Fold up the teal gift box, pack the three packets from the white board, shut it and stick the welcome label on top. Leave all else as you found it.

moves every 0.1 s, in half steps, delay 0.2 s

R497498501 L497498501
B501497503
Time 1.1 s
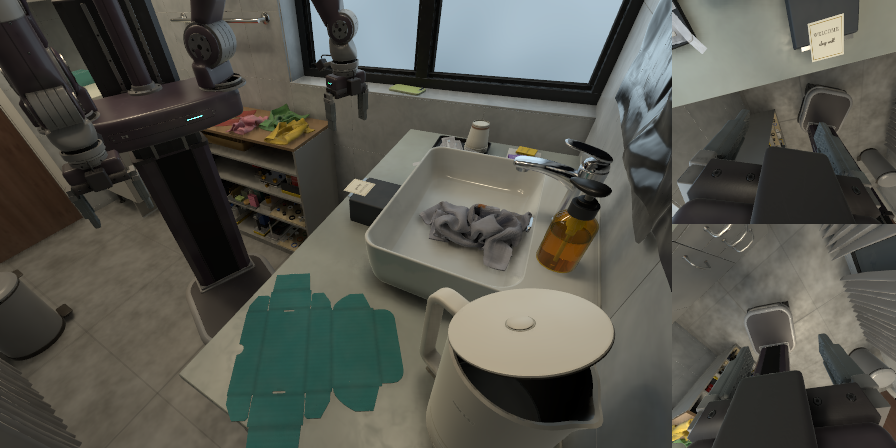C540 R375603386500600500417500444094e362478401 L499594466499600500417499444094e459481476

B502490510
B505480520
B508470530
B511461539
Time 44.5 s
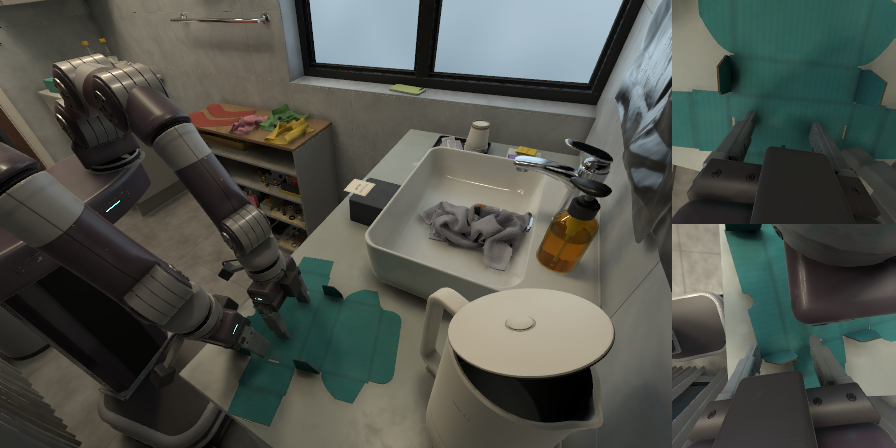C540 R447638327521596520593487467070e391529323 L466643343519598493463500407077e414541380

R492506503 L503500499500500500500
L502500501500500500500
hold
hold
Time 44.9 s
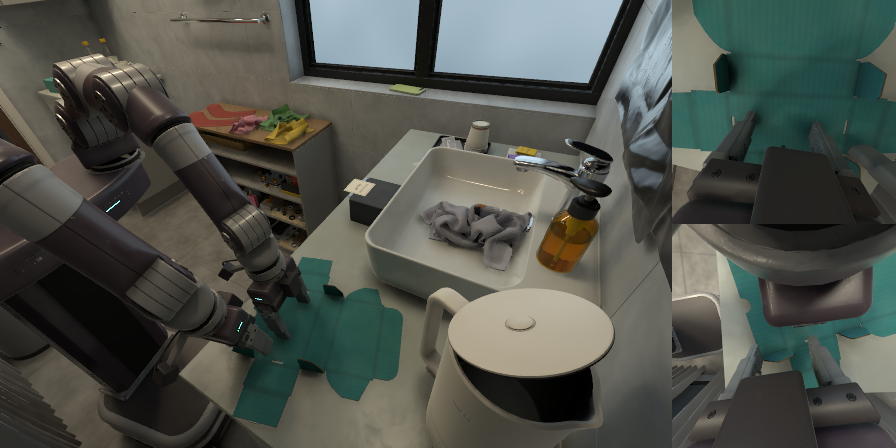C540 R448636327520596520594487467066e391529323 L466643343518598493463500407078e414541380

hold
R504494502500502500504 L495506502
R509490500 L492510503504500500500
R512488497
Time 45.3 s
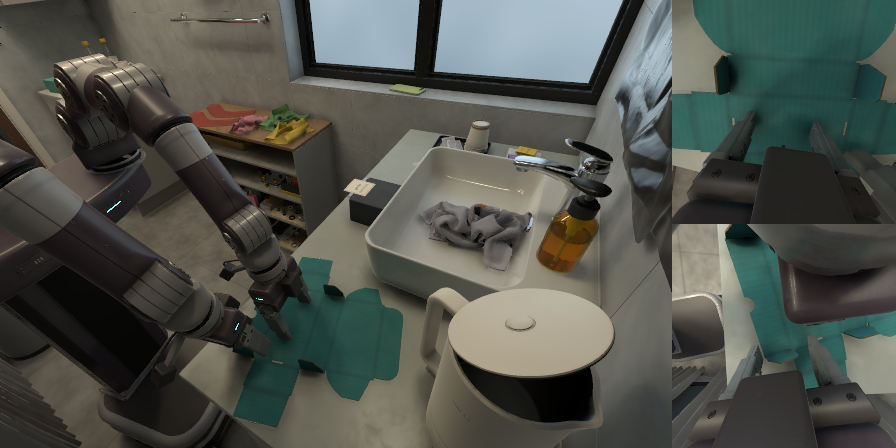C540 R447637327521596520593487467066e391528323 L466643343519598493463500407078e414540380

R516488494498500499492 L491510505
R521490492 L491510505502502501500
R524492491
R518496493 L494510504
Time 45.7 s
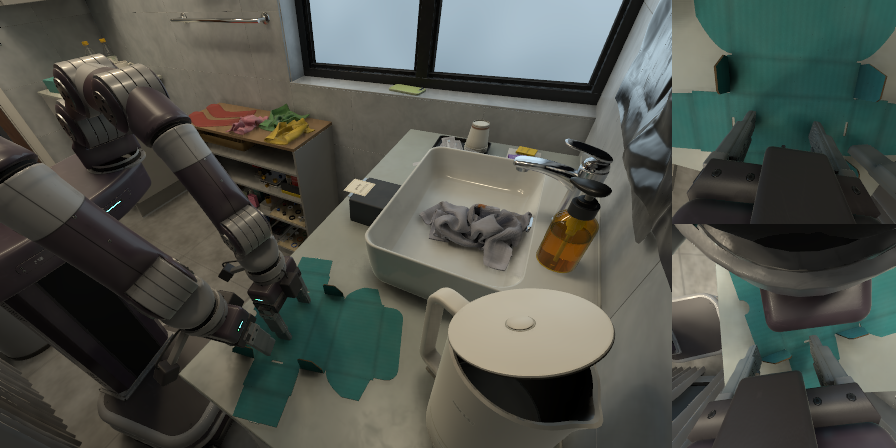C540 R450635326521596520593487466062e392528323 L466643343519598493463501407077e414541379

R512498497 L494510504
R505498498
hold
hold
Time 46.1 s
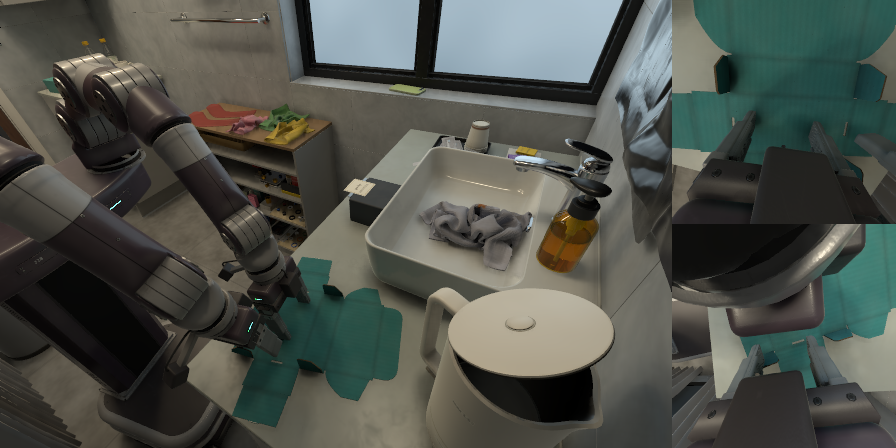C540 R454635325521596519593486466062e393530323 L466643343519598493463501407077e414540379

hold
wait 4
R495476502
R489456504503498499500 L494508504
R470464513510492493500 L494498504
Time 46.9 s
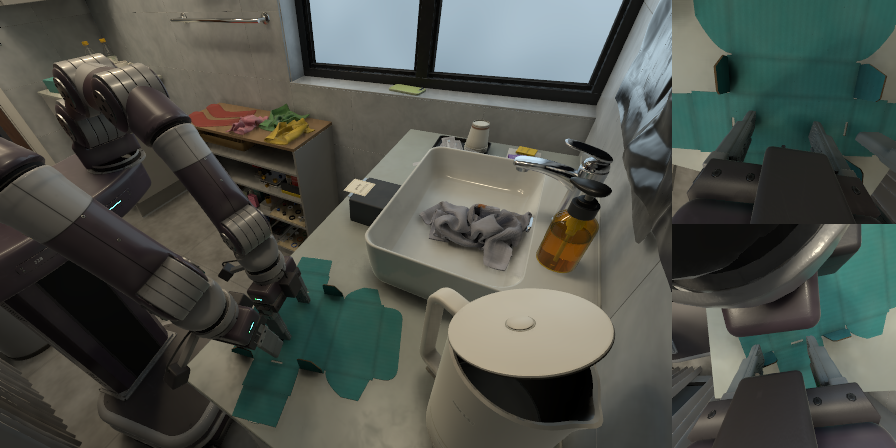C540 R454634325521596519593486466062e393529323 L466643343519598493463501407077e414540379

R452488520517484490515 L491488505504498502500
R462516522520482489500 L485486509502486501500
R482538521517486490500 L483490510500474500500
R496548514511492496500 L485506509500480500500
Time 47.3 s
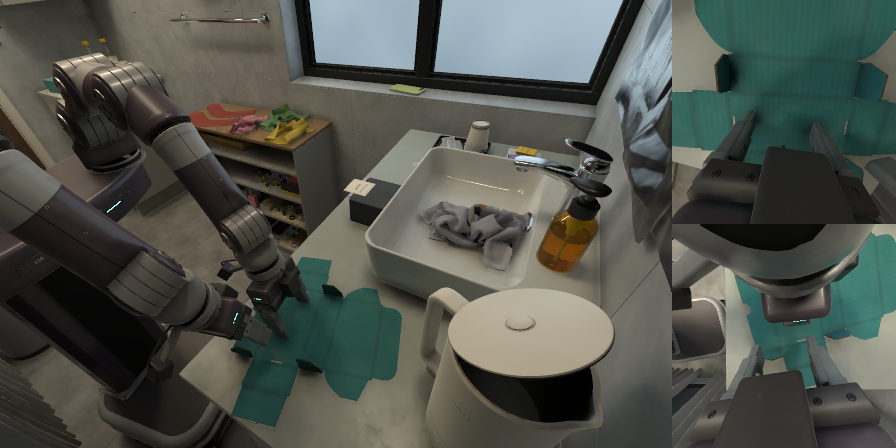C540 R449629327523594526594485471064e388524322 L465643344518598494464501407078e413540379

R500542504 L494516504
R499526502 L498518504500498500500
L499514502
R500500500
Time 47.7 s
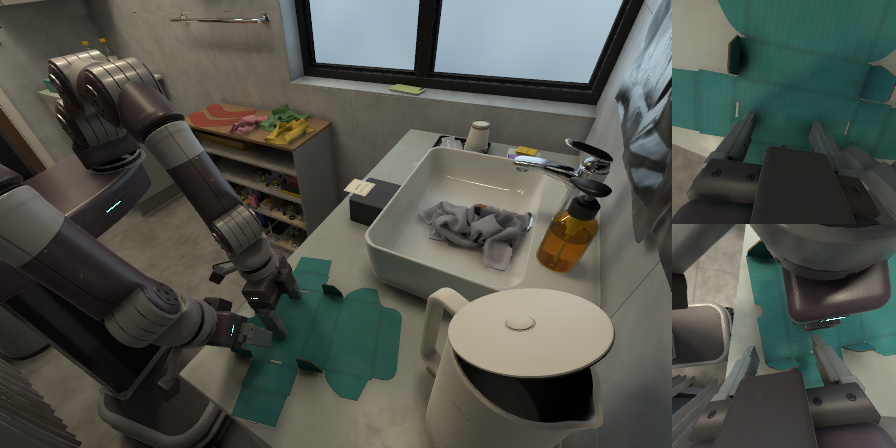C540 R447638330524590536596484476077e390532319 L463643345519598496475501403077e412539379

L499514502
hold
hold
hold
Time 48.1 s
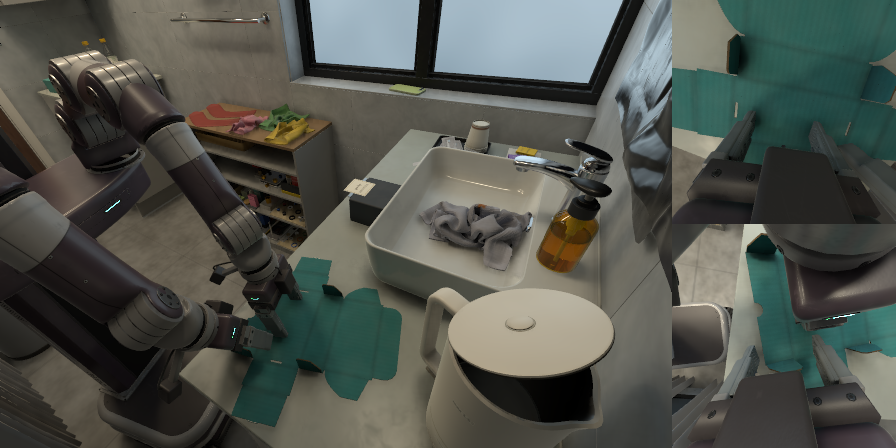C540 R447639330525590536596483476077e390532319 L463643345519598496476501403078e413539379

hold
R501508494501498498500
R503516488
R507514488
R512506492498500499500
hold
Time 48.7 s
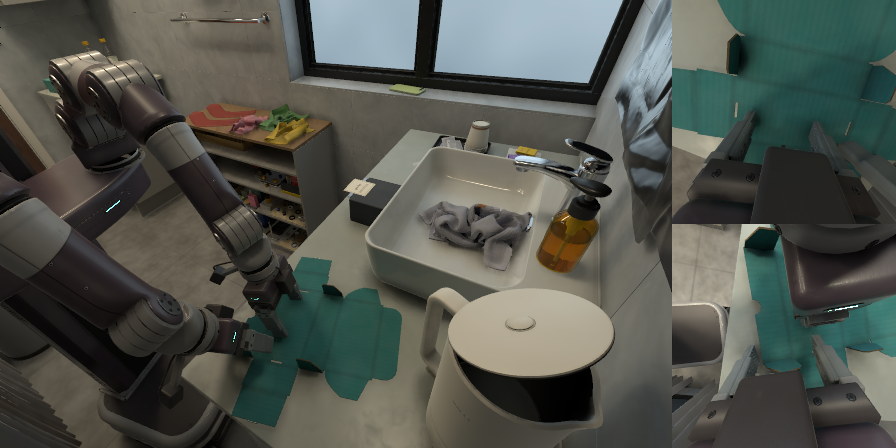C540 R447641328525590536596483477077e391535318 L463643345519598496476500403078e413539379

R507498499
R509492500
R512484499
R512480497
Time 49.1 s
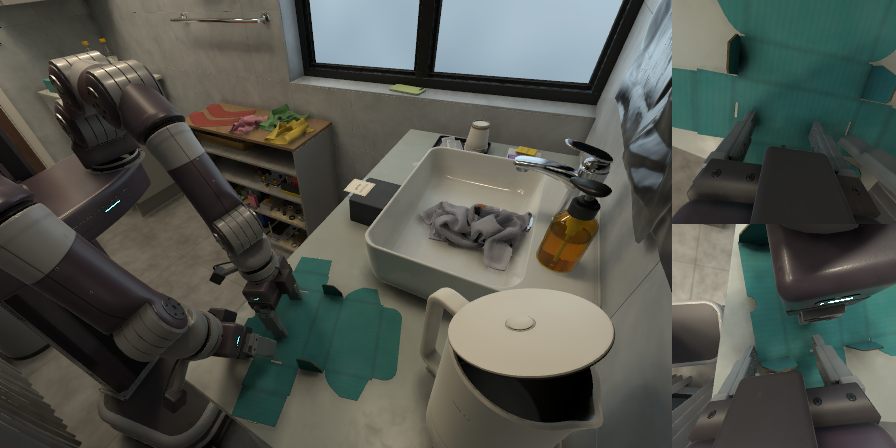C540 R448641328524590536596483477078e391535318 L463643345519598496476500403078e413539379

R514480498501502498495
R517480496
R522480494499500497496
R525484493
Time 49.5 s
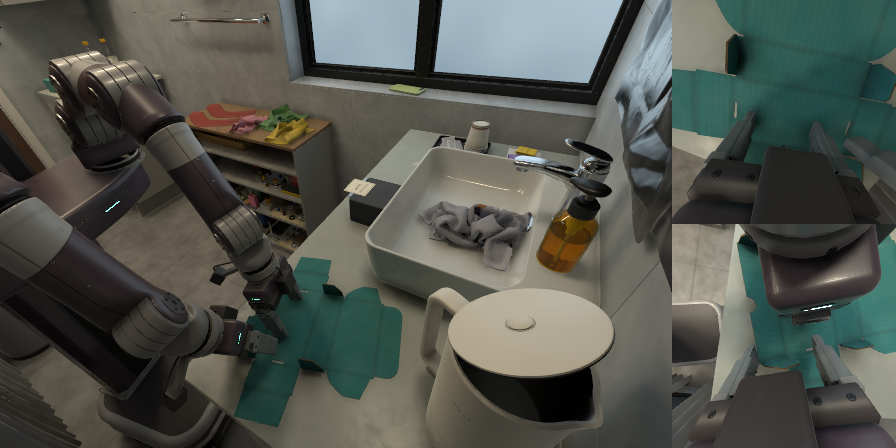C540 R450637327525590536596483477073e391533318 L463643345519598496476500403077e413539379

R524486495499500497494
R527488494 L496514505
R525492493
R525494493
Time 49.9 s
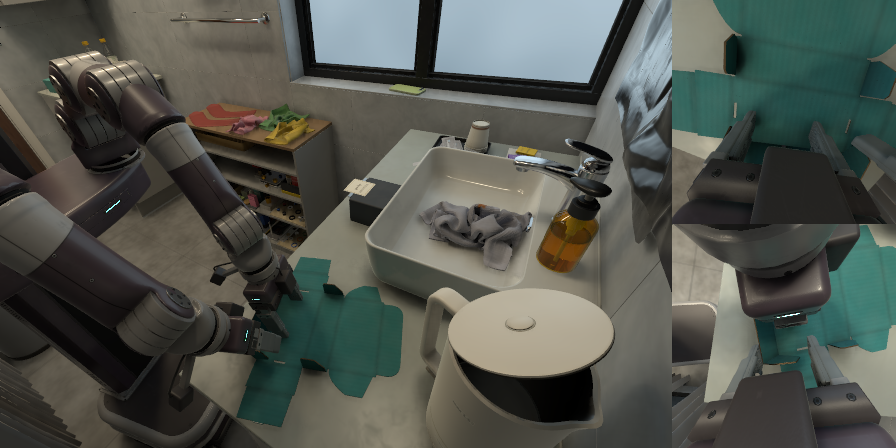C540 R454635326525590536596482477064e392534317 L463643344519598496476500403077e413539379

R519498495500502500500
R512498499
R504498500500500500497
R502498501499500497497
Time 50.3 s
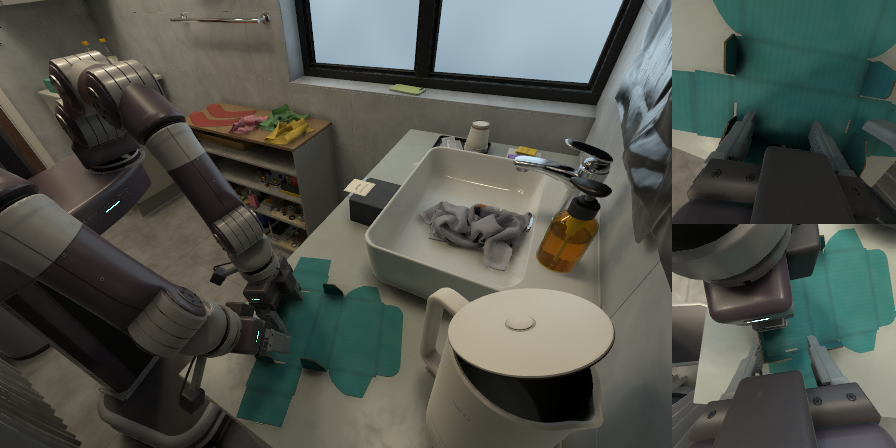C540 R458634325525590536596483477064e394536317 L463643344520598496476500403077e413539379

hold
hold
R502498501500500500500
hold
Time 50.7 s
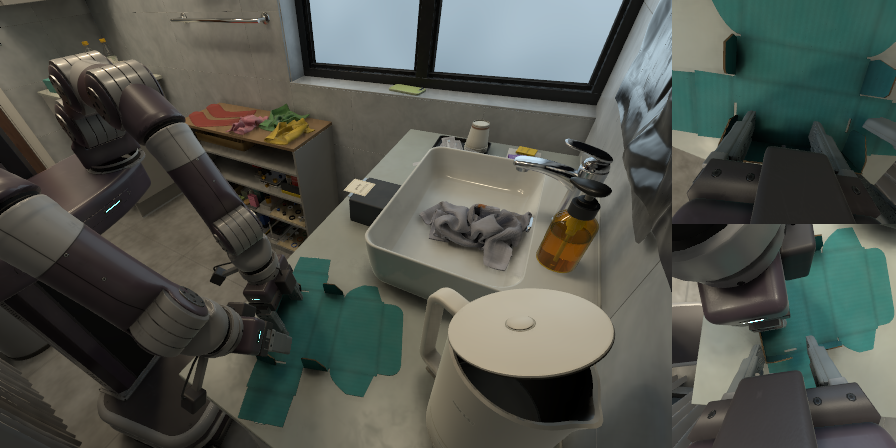C540 R459634325525590536596482477061e394536317 L463643345520598496476500403078e413539379

hold
R507498499
R510498498
R503494499
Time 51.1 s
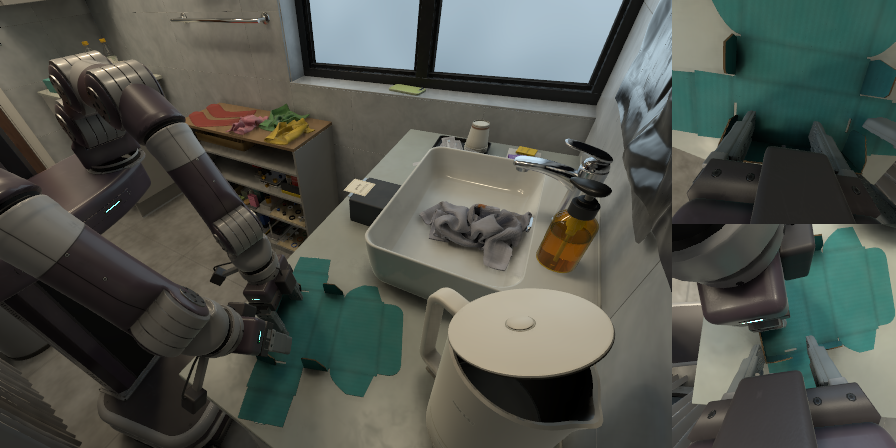C540 R459634325525590536596483477061e394536317 L463643345520598496476500403078e413539379

R492488499
R486472496
R495460491499500497500 L496512505
R526470485491502492500 L496500505
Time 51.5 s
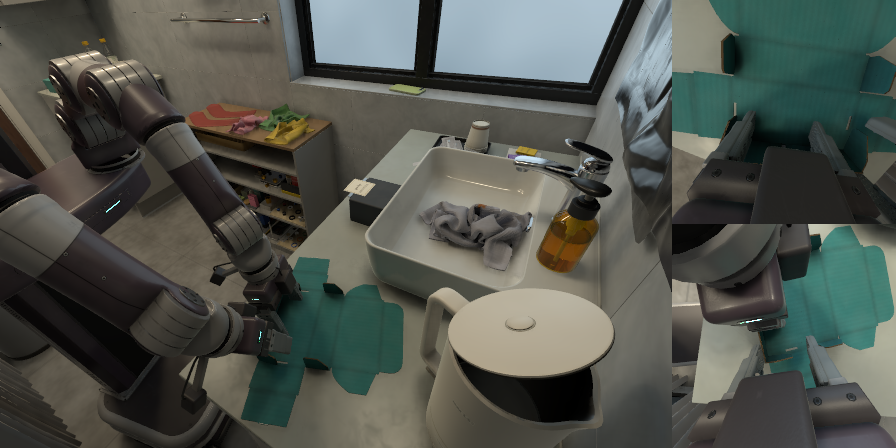C540 R459633324525590536596483477061e394535317 L463643344519598496476500403077e413539379

R561486481482502486474 L498488505
R577496479478502481500 L512486503502496501500
R581498479475504478469 L525490502501492498500
R581502481475504478500 L519506502
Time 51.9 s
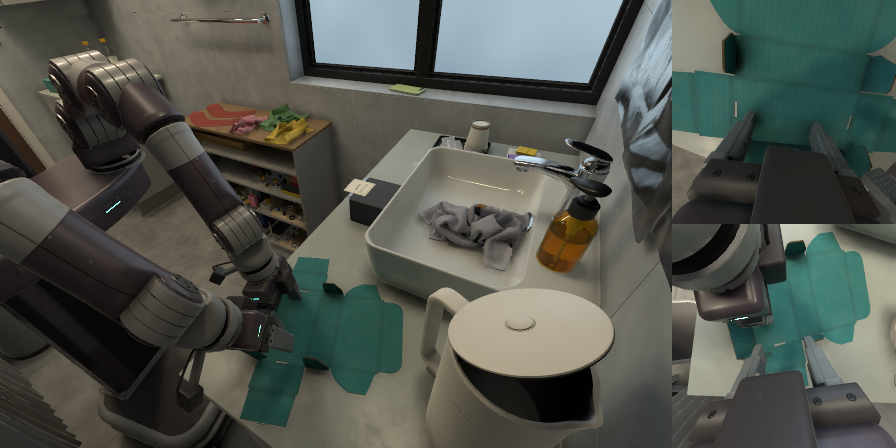C540 R464628321530590530594476477040e393533318 L463643345519598496476501403078e412538379

R577508484477504479492 L506514501
R562524488485502485500 L500516500500500500500
R543536491 L499516502
R522530494
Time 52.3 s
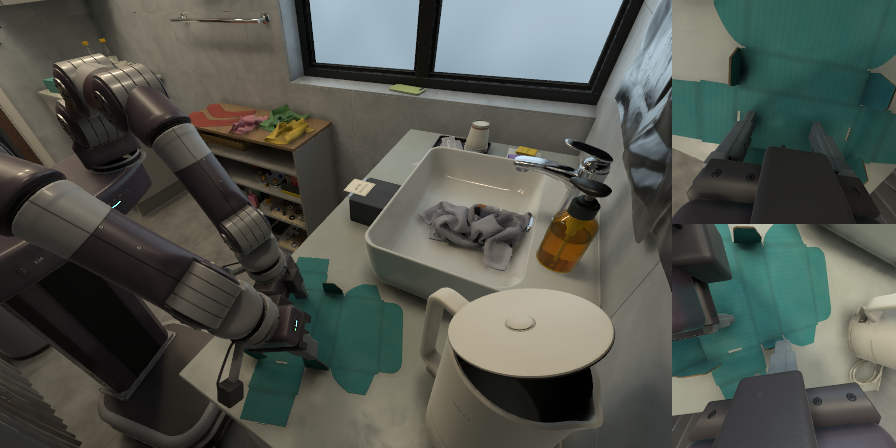C540 R483629317545588513589458481000e399542321 L466643345520598497480501402077e414541379

R508514497
hold
hold
hold
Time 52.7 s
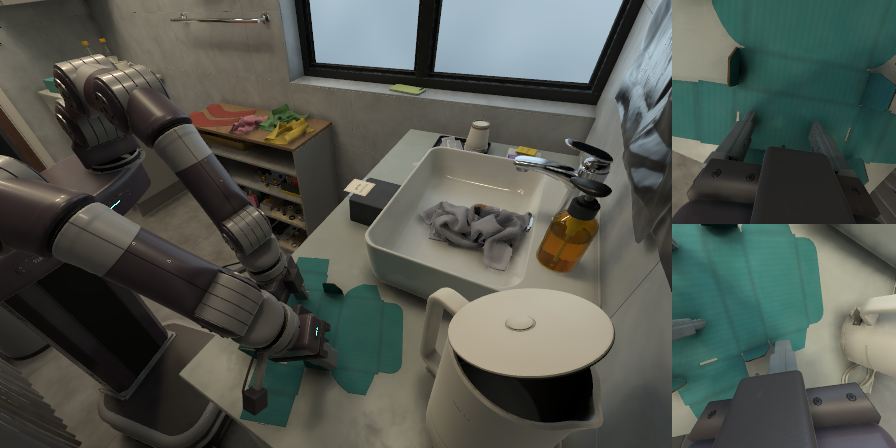C540 R487633316546588512588456482000e401548320 L466643345519598497480501402077e414541379

hold
hold
R502500501
hold
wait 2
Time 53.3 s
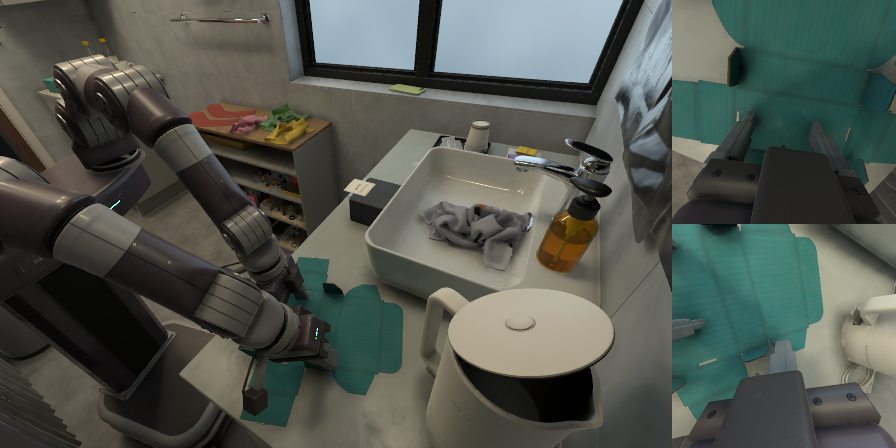C540 R487634316547588512588456481000e401549320 L466643345519598497480501402077e414541379

R499516502497498497500
R498530504497496492500
R491526505
R485506504
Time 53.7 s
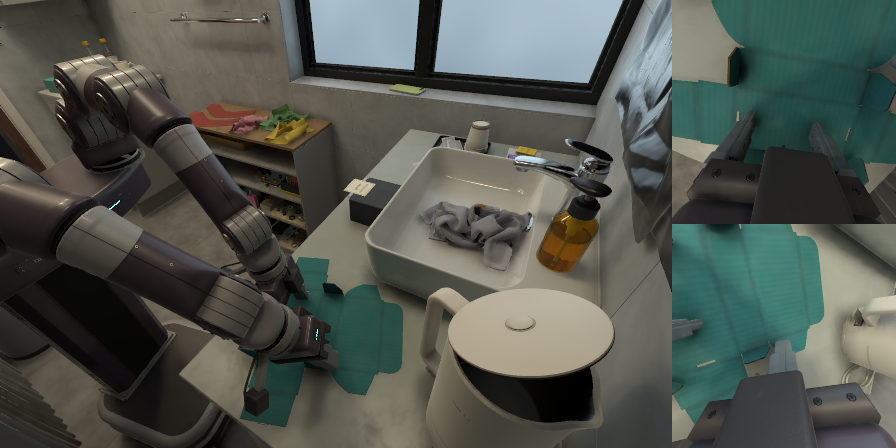C540 R487637316549587511587454483000e401550321 L466643345519598497480501402077e414541379

R482492505
R481486505500498500500
R478482506
R469484506
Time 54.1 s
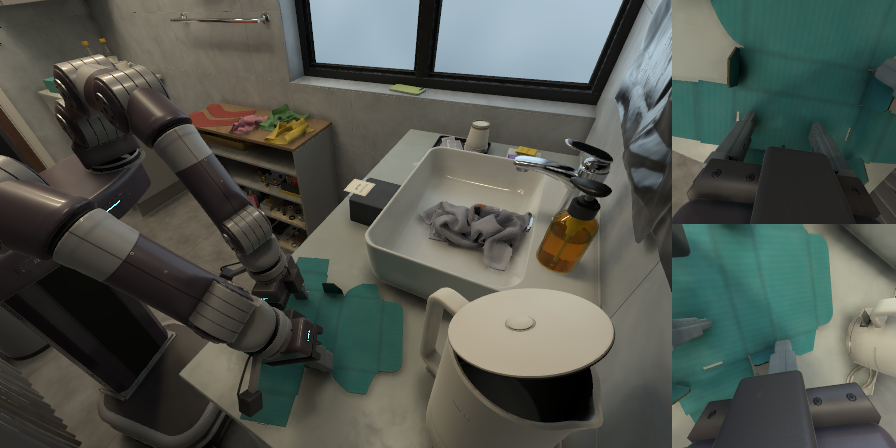C540 R484637317550586511586452484000e400548321 L466643345519598497480501402077e414541379

R462488507
R457494509
R454504510
R457512509
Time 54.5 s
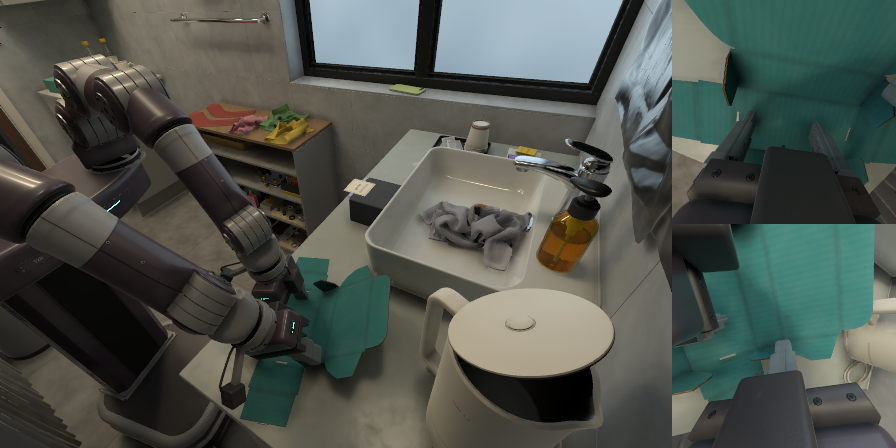C540 R479633318551585511586451484000e396541321 L466643345519598497480501402077e414541379

R460520506
R467524505
R477524503
hold
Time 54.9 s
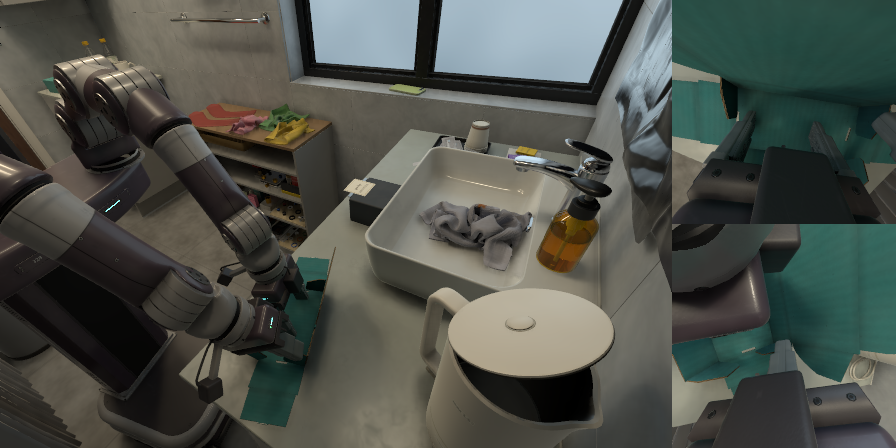C540 R471632319551585511586451484000e392537322 L466643345520598496480501402077e414542379

hold
hold
L499490502
L497466503502502501500
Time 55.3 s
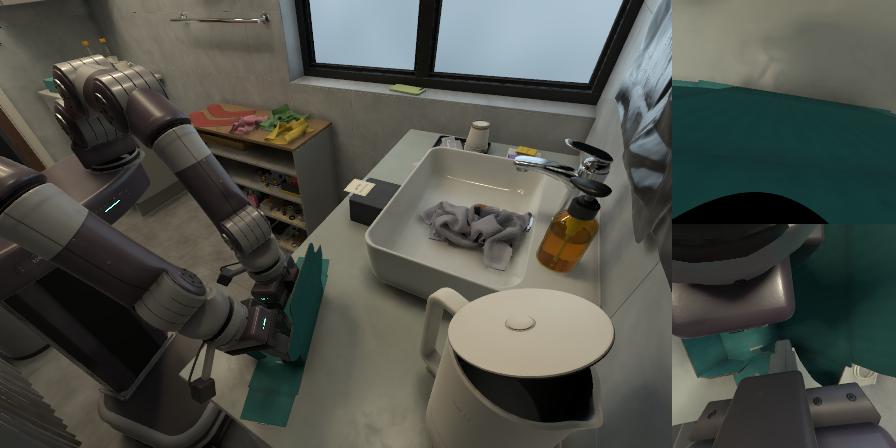C540 R469633320550586512586451484000e391537322 L466643345520598496480501402077e414542379

L494438504503516499500
L487430510507534499500
L486438516510560498500
L488452523513582499500
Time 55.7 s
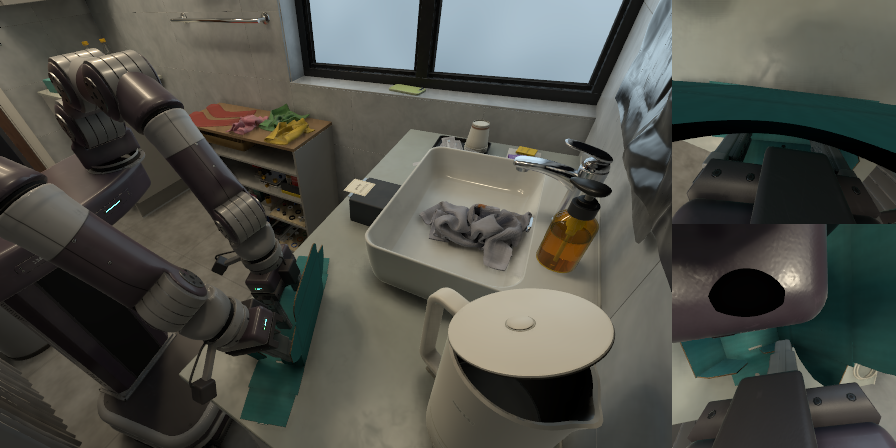C540 R470633320550586512586452484000e391536322 L465633346520598496468503405078e412533381

L490468533513594499500
L489482541514598498506
L488496547514596498500
L490502548516596498505
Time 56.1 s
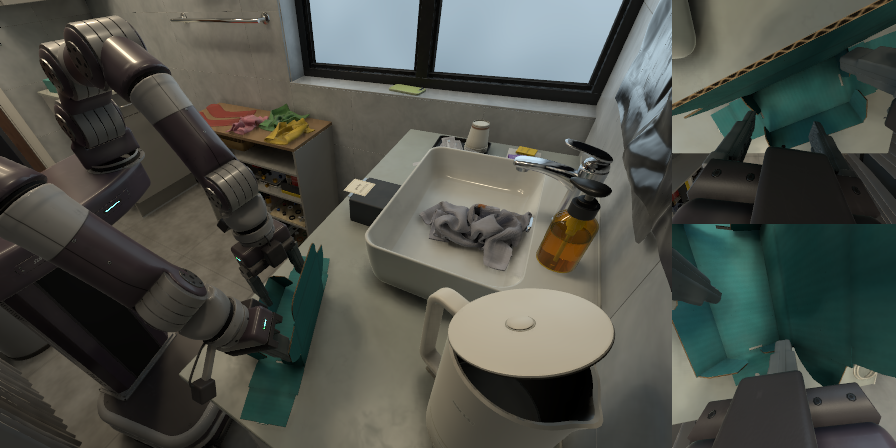C540 R470633320550586512586452484000e391536322 L462626352518598493419511443084e410524387

L492504549516596498500
L491502546514592498505
L493502530509558500500
L500500511504522500500
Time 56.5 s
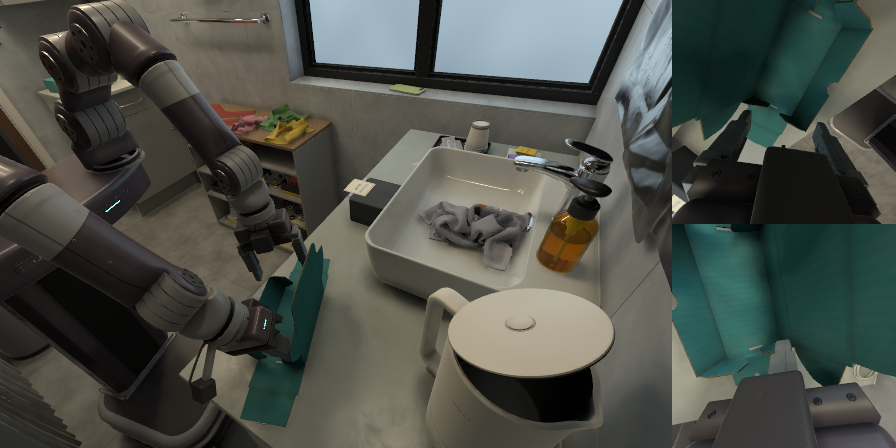C540 R470633320550586512586452484000e391536322 L460626361514599492401514500094e410521391

L500502500502504501500
hold
hold
hold
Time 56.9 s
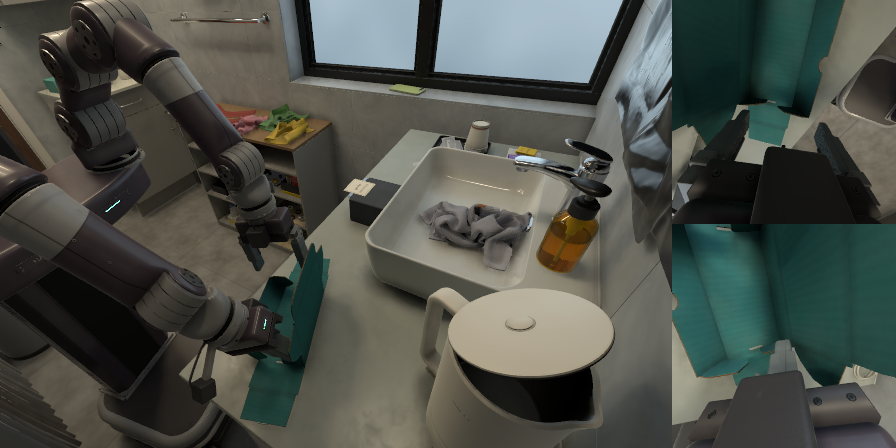C540 R470633320550586512586452484000e391536322 L460626364513599492403514519094e410520393

hold
hold
L503500499
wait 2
L501498498
hold
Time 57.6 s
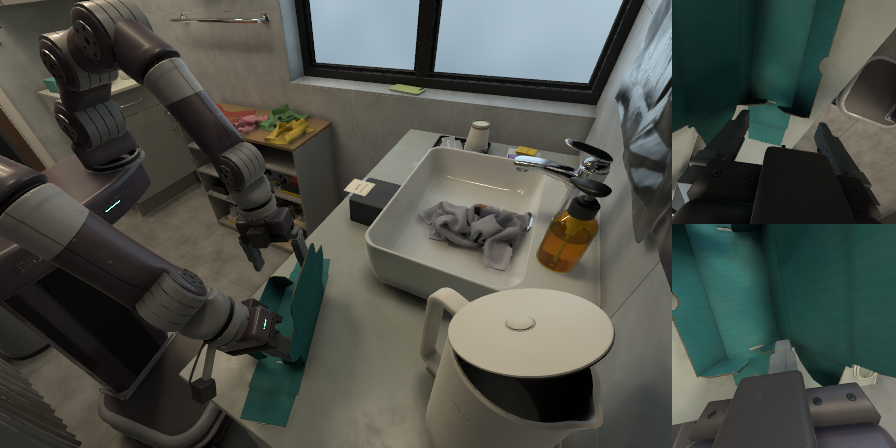C540 R470633320550586512586452484000e391536322 L460626364513599492403514518094e411520393

L501502498499500497500
L500514496498500486500
L500526491497500477500
L501532492497500481500
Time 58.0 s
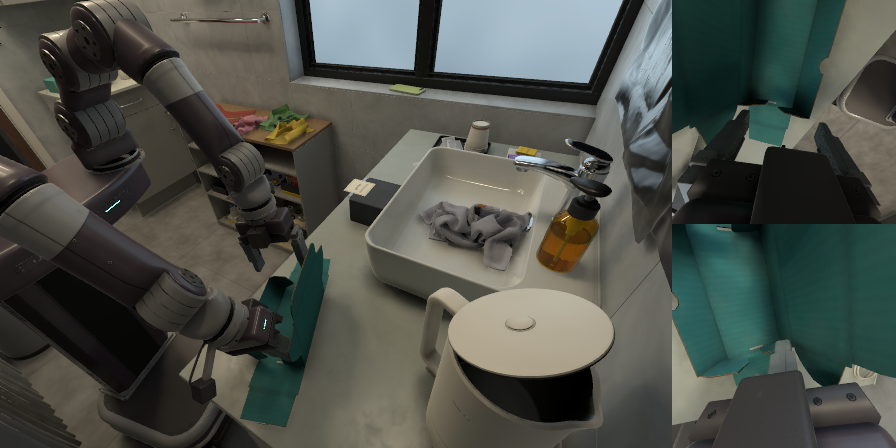C540 R470633320550586512586452484000e391536322 L460627363515599491403516518094e411520393

L505532493
L508528497
L509522500
L519508497
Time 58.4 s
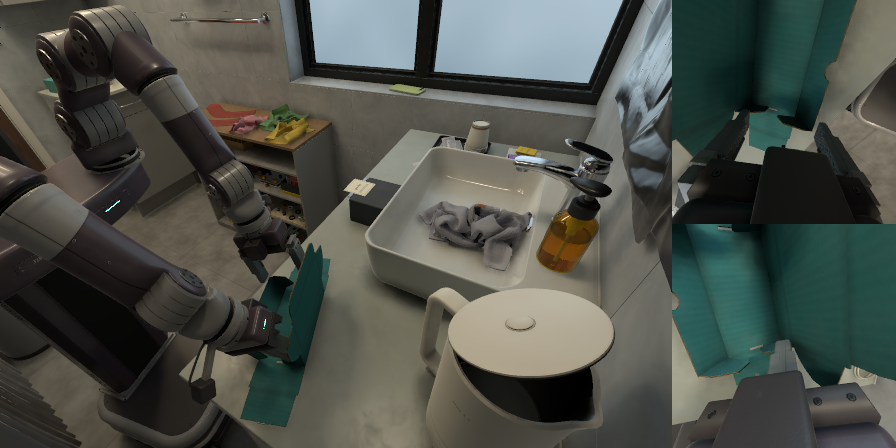C540 R469633320550586512586452484000e391536322 L461633362525596490405526518094e410523391

L524498495
L519502495
L510510498
L503514499
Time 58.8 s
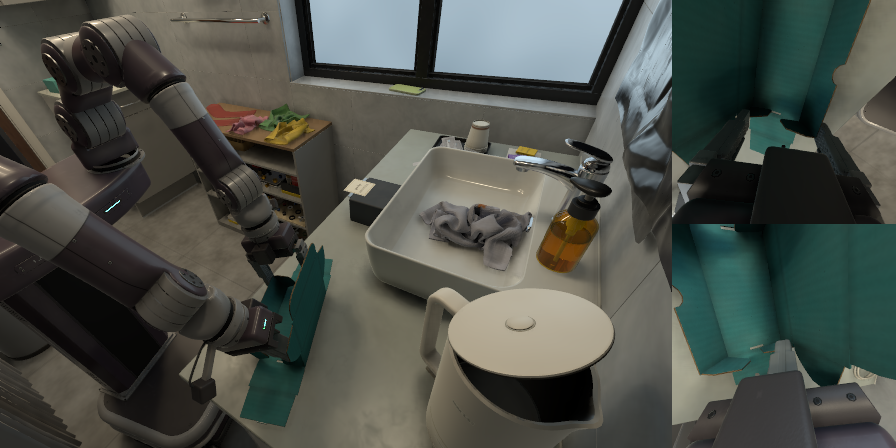C540 R469633320550586512586452484000e391536322 L465635361525596490405526518094e412526390

L500512500500500500500
L500504500501500507500
L503498499504500515491
L507496499503500519500
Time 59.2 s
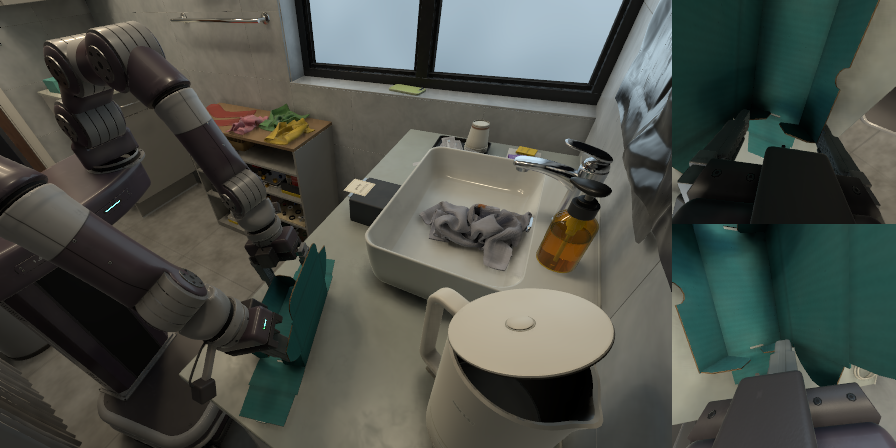C540 R469633320550586512586452484000e391536322 L465637361524596490405526518094e413528390

L507498499502500516490
L507498499502500510500
L507498499
hold
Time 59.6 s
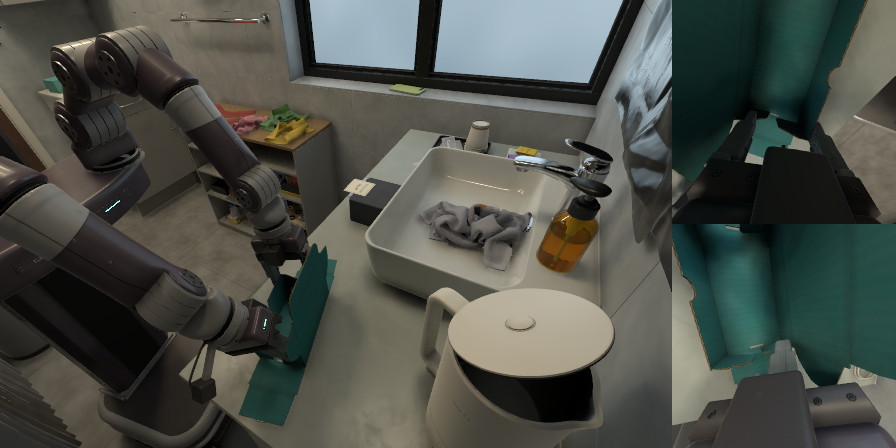C540 R469633320550586512586452484000e391536322 L466636361514599492403515519075e416530390

hold
L501500498
L501500498500500500495
hold
hold
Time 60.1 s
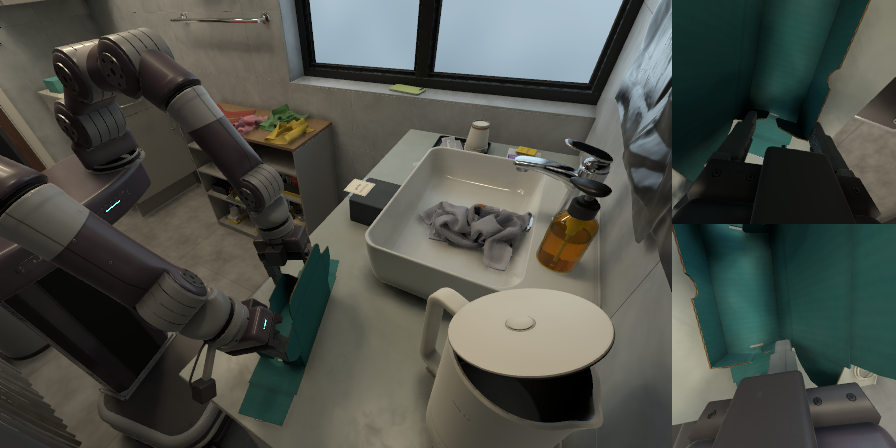C540 R469633320550586512586452484000e391536322 L467636361513599493403514519075e416531390

hold
hold
hold
L500500500
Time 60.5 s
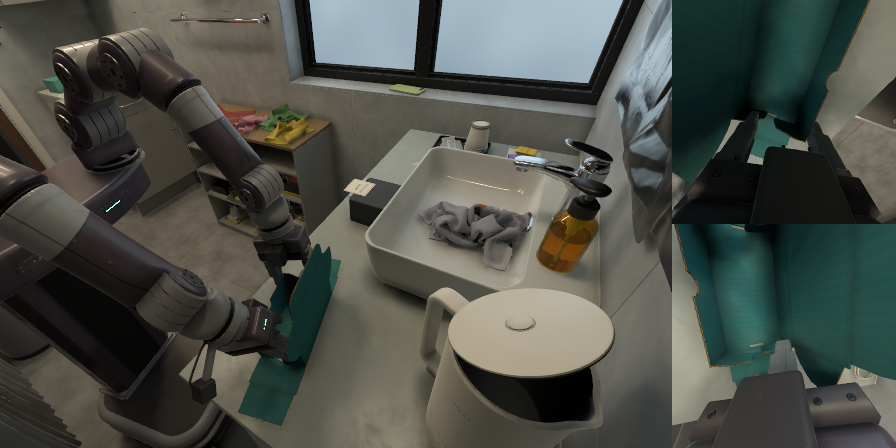C540 R470633320550586512586452484000e391536322 L467636361513599493403514519070e416531390

hold
L502496501499502497500
L502486505498510490500
L503482508497516488500
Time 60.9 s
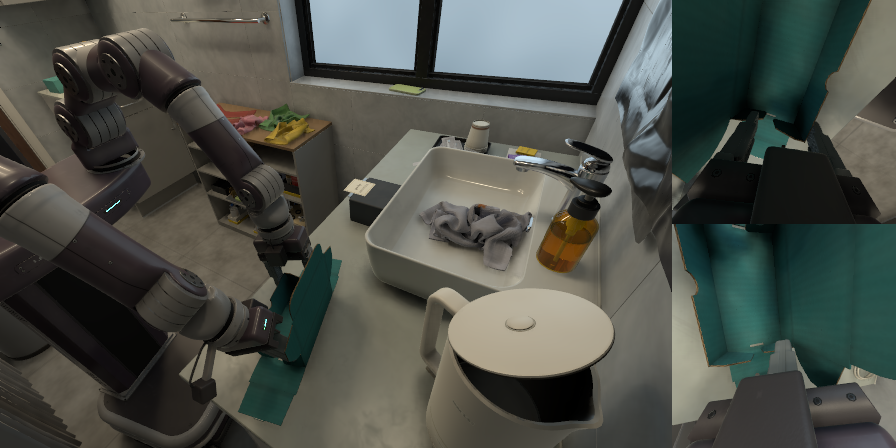C540 R470633320550586512586452484000e391536322 L467636361513599493403514519070e416531390

L503488508496516489500
L504498506499510493524
hold
hold
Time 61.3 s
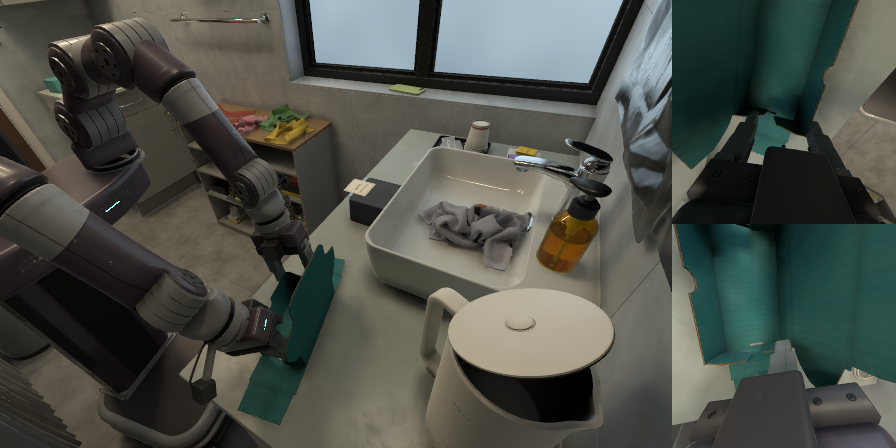C540 R470633320550586512586452484000e391536322 L467633362519598489406521527070e415527392

hold
L503498499
L510500498499500502500
L512502497501500507500
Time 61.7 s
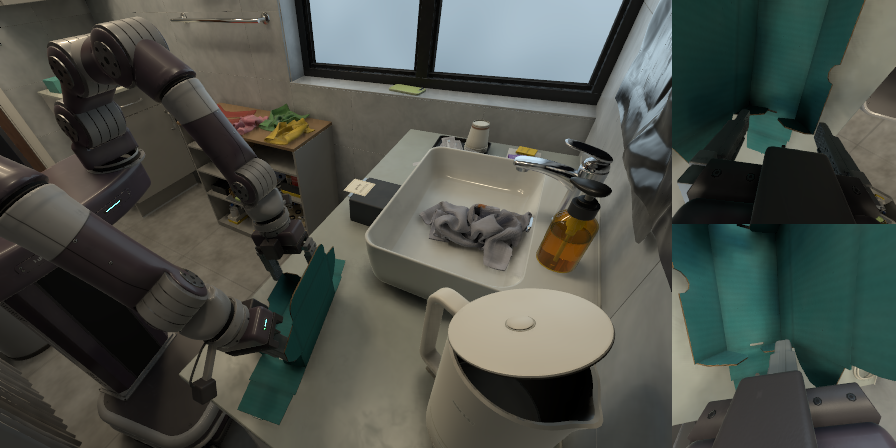C540 R470633320550586512586452484000e391536322 L468634362520597489407523529094e415527392

L508506497502500510500
L503510499503500508500
L500512500502500505500
L501510498502500505500
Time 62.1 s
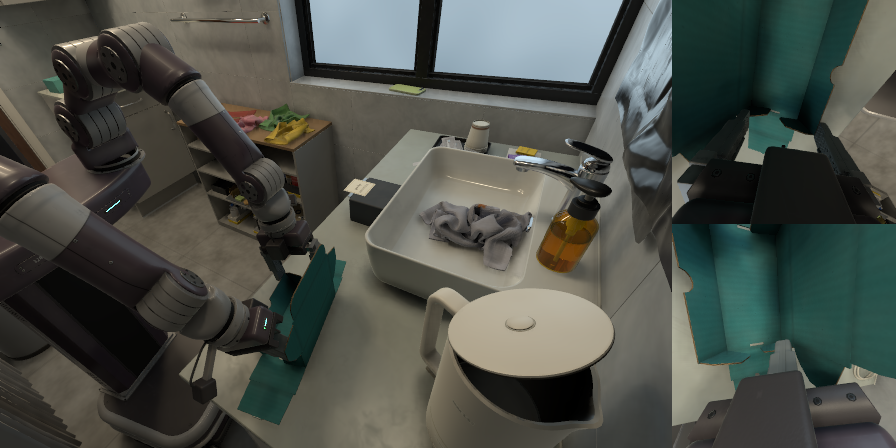C540 R470633320550586512586452484000e391536322 L469634362515598490406518529094e417530392

L503506497
L506502496499500502490
L508502497
L508502497502500501491
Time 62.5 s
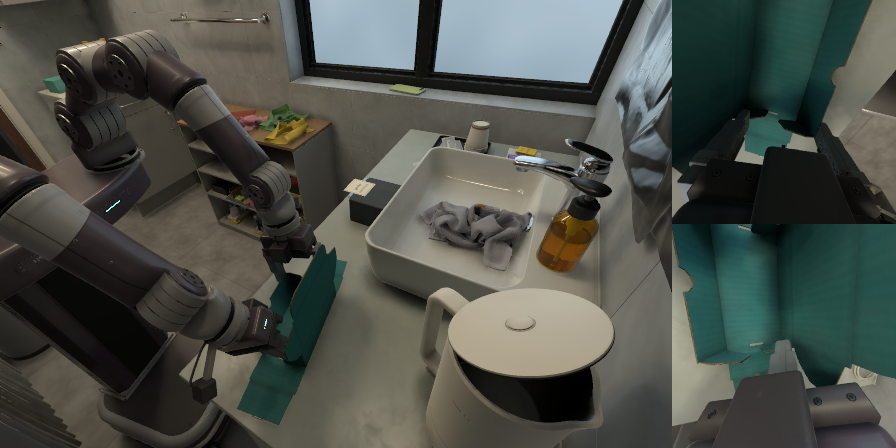C540 R470633320550586512586451484000e391537322 L470636362512599491405515529094e418532391

L506500496
L505498498500500500500
L503498499
hold
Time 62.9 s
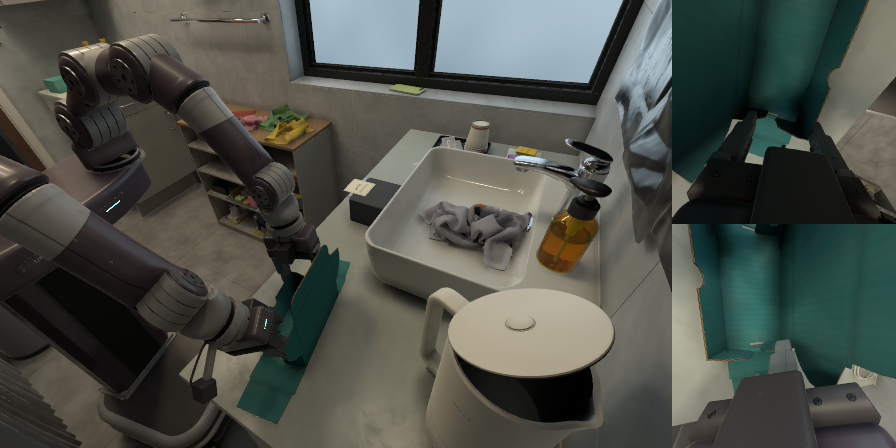C540 R470633320550586512586452484000e391536322 L471636361512599491405514529075e419533391

hold
L500500500500500500495
hold
hold
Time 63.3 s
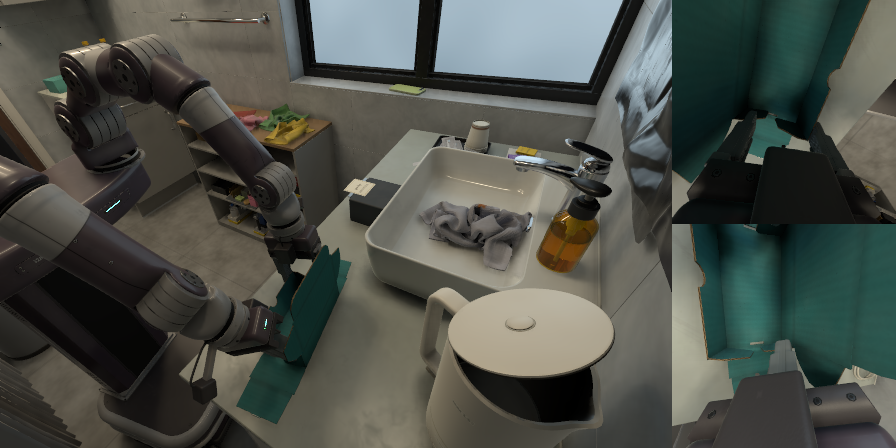C540 R470633320550586512586452484000e391537322 L471636361512599491405514529073e419533391

hold
hold
hold
L500492500497504488500
L503486503491510476524
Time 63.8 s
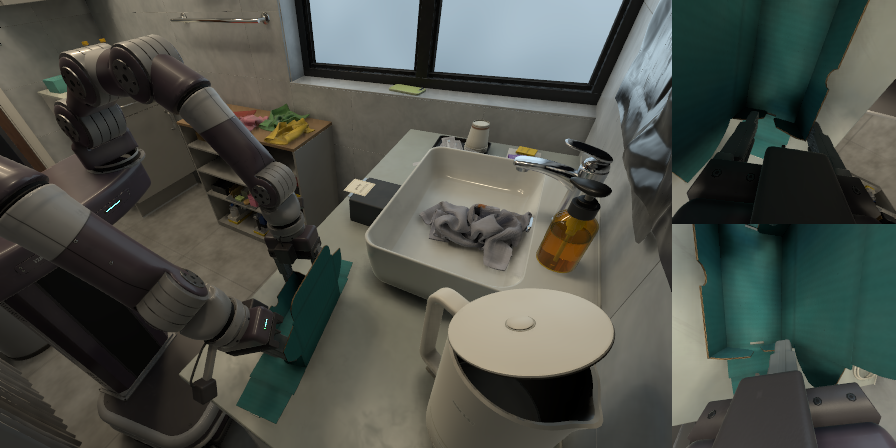C540 R470633320550586512586451484000e391537322 L471636361512599491405514529070e419533391

L504490506488514468500
L506502507488514468500
L510506502494508480500
L515506496
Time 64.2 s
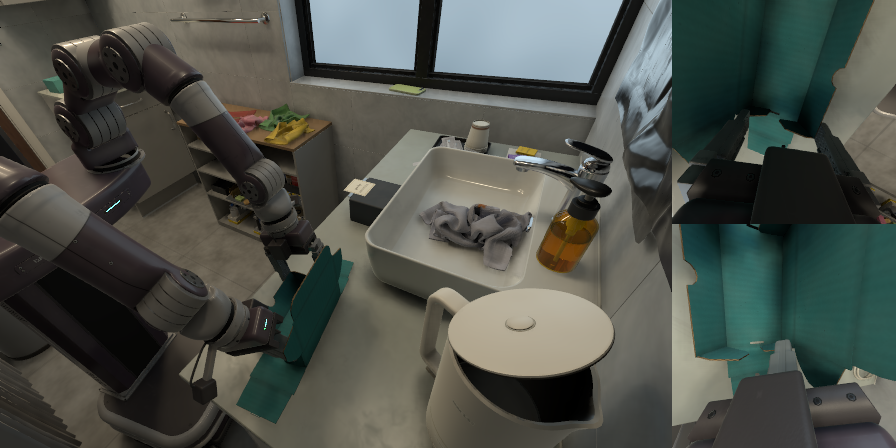C540 R470633320550586512586451484000e391537322 L472634362525596485410529534094e416528393

L514508493
L511514496500500500500
L505516498
L500514500
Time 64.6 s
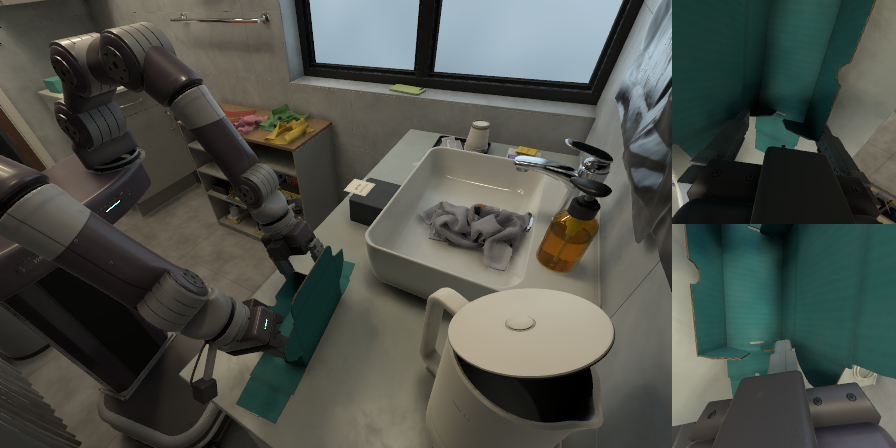C540 R470633320550586512586451484000e391537322 L474636361532593481414537536094e416529394

L501512498
hold
hold
hold
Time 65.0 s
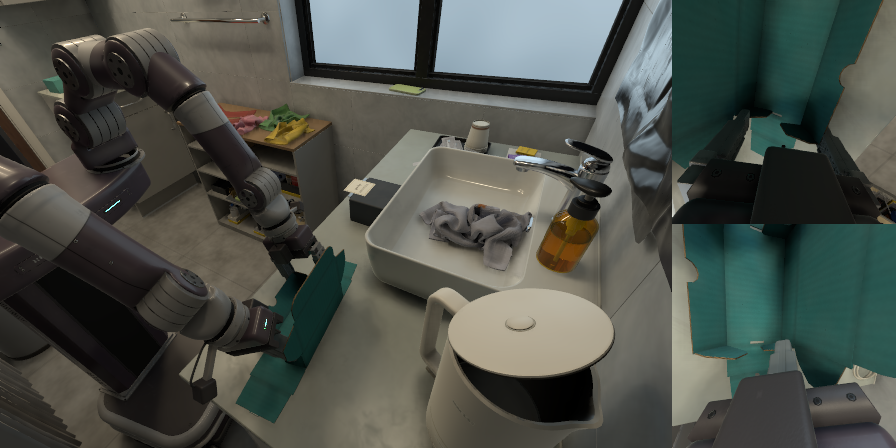C540 R470633320551585511586451484000e391537322 L474638362531593481414536537094e417531393

L503498497496502494500
L504494500495506491500
L506492501497504492500
L507492499
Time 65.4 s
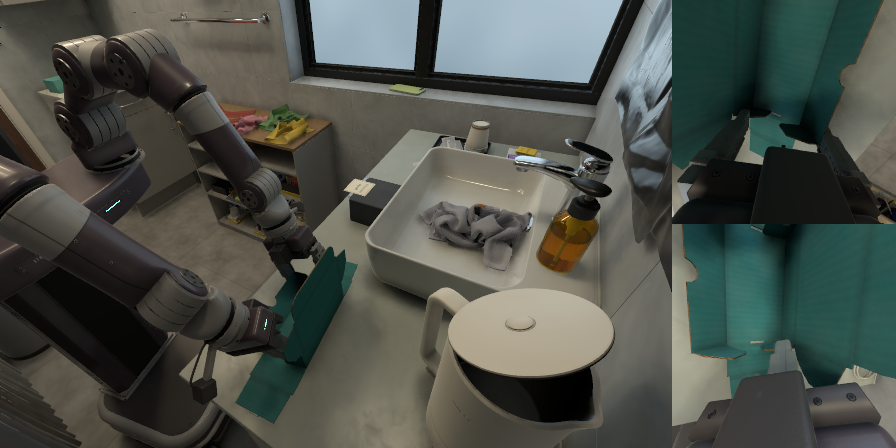C540 R470633320551586511586451484000e391537322 L474638362532593480415537537094e417531394

L506494496500500500500
L506496496
L506496496501500503500
L505498498501500503500
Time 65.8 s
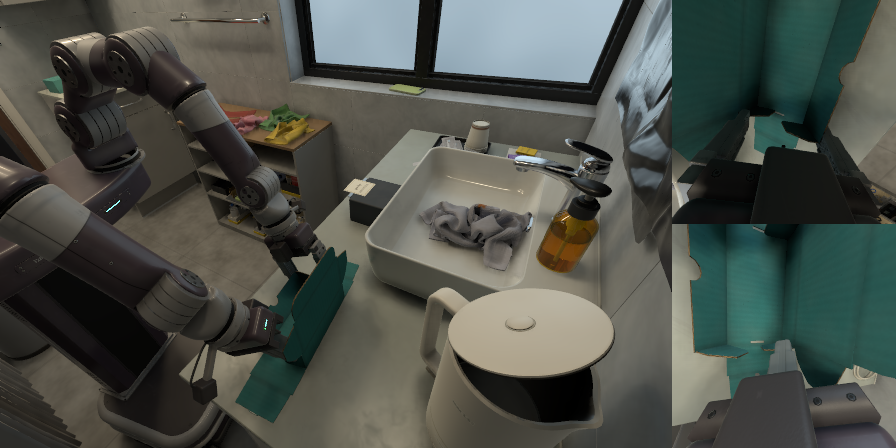C540 R470633320550586512586451484000e391537322 L476637361534592478417540538094e417531394

L503500497503500503500
L505498498503500503500
hold
hold
